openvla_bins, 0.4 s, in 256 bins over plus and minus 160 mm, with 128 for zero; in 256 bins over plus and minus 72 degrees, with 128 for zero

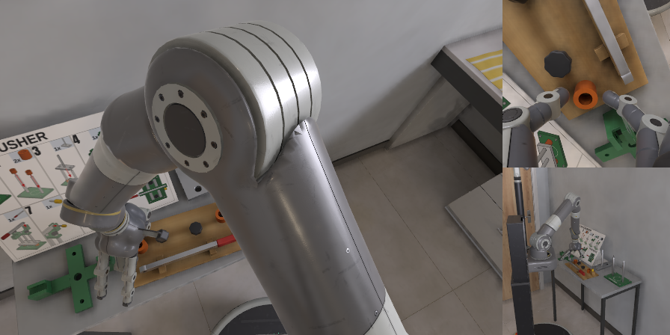R -282 193 745, -6 49 87, -22 85 -49, 46, tips 0 -36 176, 30 125 157, 0 33 178, -30 124 157. Base. Camera 804, 7 -49 -87

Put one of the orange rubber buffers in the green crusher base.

128 128 128 128 128 128 58 128 132 128 128 128 128 128 122 128 128 128 128 128 128 128
